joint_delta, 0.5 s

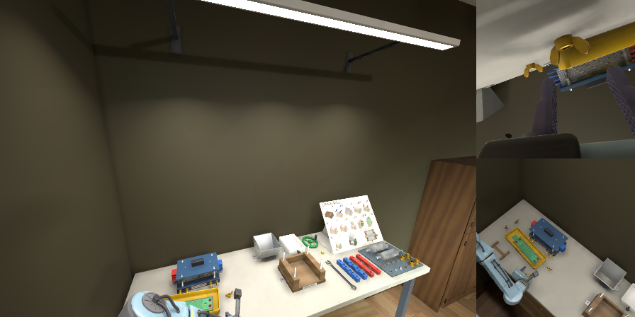R joints -51 70 -51 145 16 -97 -89, 504 67 43, 83 16 -54, -9 98 16, 48. Torso joints 582. Base. Camera 30 159 773, 94 -27 -21, -28 -96 0

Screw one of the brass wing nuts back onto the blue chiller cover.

R588326608462280821794476
